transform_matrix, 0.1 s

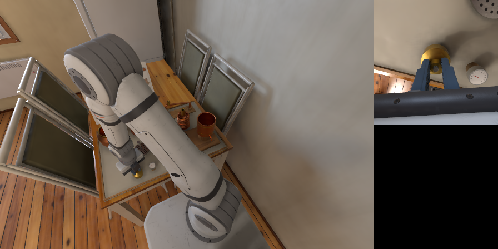R 381 208 52, 1 0 -100, 39 -92 0, 17. Camera -7 118 772, 58 -27 -77, -42 -91 0
matrix: 0.922 0.387 0.006 0.381 0.387 -0.922 0.001 0.208 0.006 0.001 -1.000 0.052; gripper: 0.017

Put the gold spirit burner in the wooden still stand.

matrix: 0.922 0.387 0.006 0.381 0.387 -0.922 0.002 0.208 0.006 0.001 -1.000 0.056; gripper: 0.000
